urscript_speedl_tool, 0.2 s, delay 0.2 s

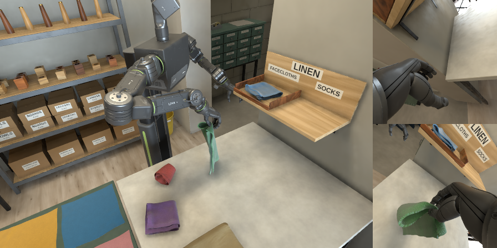R 69 615 833, -3 100 -1, 94 3 33, 3, tips 13 33 103, 18 49 105, 3 49 104, -10 46 102, -23 47 91. L 258 750 1268, 12 99 -5, -90 13 42, 60, tips 13 -3 104, 18 -76 105, 3 -75 105, -11 -76 102, -23 -77 91. Base. Camera 907, -4 58 81, 100 8 0

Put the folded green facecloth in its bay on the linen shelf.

speedl(in_tool([-0.037, 0.065, 0.049, 0.12, -0.01, 0.06]), a=5) # right
rq_move(255) # right
set_thumb([0.000, 0.000, 0.000]) # right
set_index([0.000, 0.000, 0.000]) # right
set_middle([0.000, 0.000, 0.000]) # right
set_ring([0.000, 0.000, 0.000]) # right
set_little([0.000, 0.000, 0.000]) # right
speedl(in_tool([0.000, 0.000, 0.000, 0.00, 0.00, 0.00]), a=5) # left
rq_move(66) # left
set_thumb([0.000, 0.000, 0.000]) # left
set_index([0.000, 0.000, 0.000]) # left
set_middle([0.000, 0.000, 0.000]) # left
set_ring([0.000, 0.000, 0.000]) # left
set_little([0.000, 0.000, 0.000]) # left
set_base([0.000, 0.000, 0.00])
